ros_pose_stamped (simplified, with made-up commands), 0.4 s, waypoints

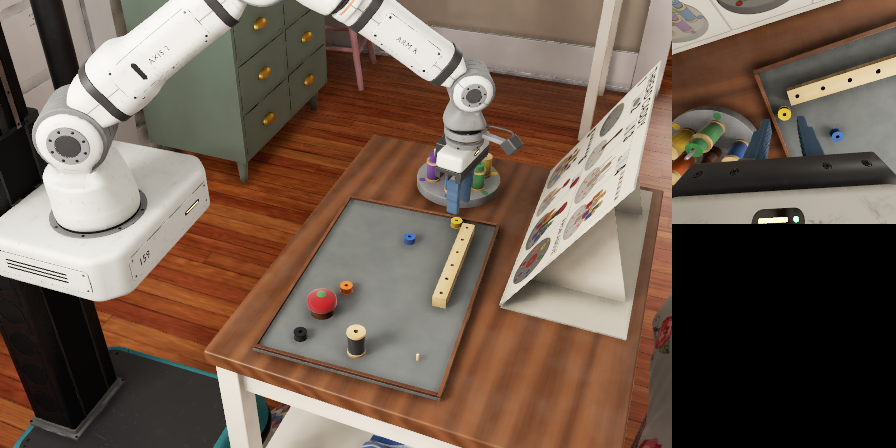R 632 260 841, -1 0 -100, -21 -98 0, 33. Base. Camera 842 -811 1595, -31 74 -60, 93 36 -3
pose: {position: {x: 0.6322, y: 0.2596, z: 0.8407}, orientation: {x: 0.994, y: -0.108, z: -0.004, w: 0.000}}
gripper: {position: 0.0335}
base: {forward: 0.0000, left: 0.0000, turn_left: 0.000}

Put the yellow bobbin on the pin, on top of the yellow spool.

pose: {position: {x: 0.6331, y: 0.2589, z: 0.8032}, orientation: {x: 0.994, y: -0.108, z: -0.002, w: 0.001}}
base: {forward: 0.0001, left: 0.0000, turn_left: 0.000}
